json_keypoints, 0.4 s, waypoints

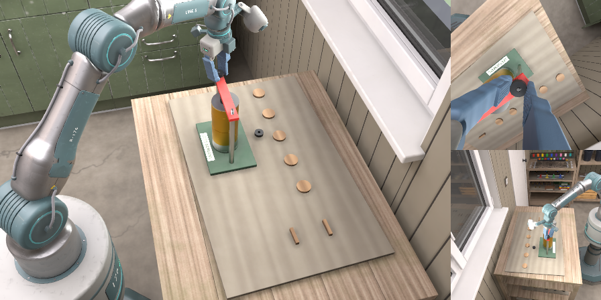R 473 517 254, 5 6 -100, 66 75 7, 27. Base. Camera 439 -571 1182, 3 64 -77, 100 -4 0
{"arm": {"points": [467.4, 510.0, 374.0, 457.6, 499.4, 252.6, 488.7, 534.4, 256.1]}, "base": [0.0, 0.0, 0.000]}

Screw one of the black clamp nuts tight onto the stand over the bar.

{"arm": {"points": [467.2, 506.0, 374.4, 459.0, 507.0, 253.5, 493.0, 504.3, 256.0]}}
